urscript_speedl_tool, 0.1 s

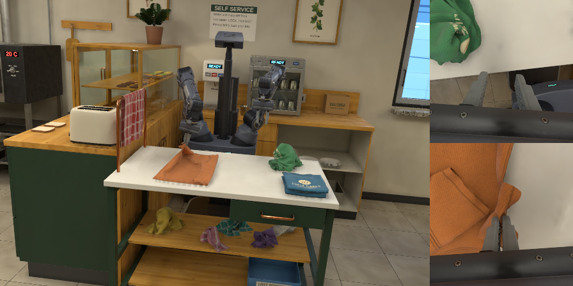R -129 570 2026, -22 97 6, -97 -22 4, 3. L 296 441 2112, 0 100 0, -95 0 32, 40. Base. Camera 1452, 2 27 96, 100 -6 0

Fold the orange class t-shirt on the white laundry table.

speedl(in_tool([0.007, -0.098, -0.013, -0.19, -0.10, 0.38]), a=5) # right
rq_move(255) # right
speedl(in_tool([0.000, 0.000, 0.000, 0.00, 0.00, 0.00]), a=5) # left
rq_move(162) # left
set_base([0.000, 0.000, 0.00])
